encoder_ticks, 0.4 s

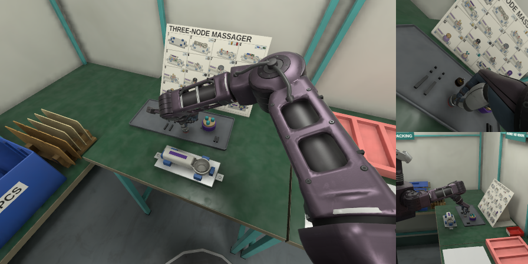R joints 98 9 -122 84 64 -71 114, 579 -18 834, 0 0 -100, 88 -48 0, 0, tips 12 31 105, 14 44 106, 5 37 62, -8 34 55, -18 33 50. Torso joints 597. Base. Camera 129 -11 1315, 65 -8 -76, -12 -99 0
3164,2151,655,3001,2771,1240,3351,0,12,31,105,14,44,106,5,37,62,-8,34,55,-18,33,50,597,0,0,2048

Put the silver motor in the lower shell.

3181,2158,667,3012,2784,1227,3340,1,12,32,105,14,44,106,5,37,61,-8,34,54,-18,33,49,597,0,0,2048
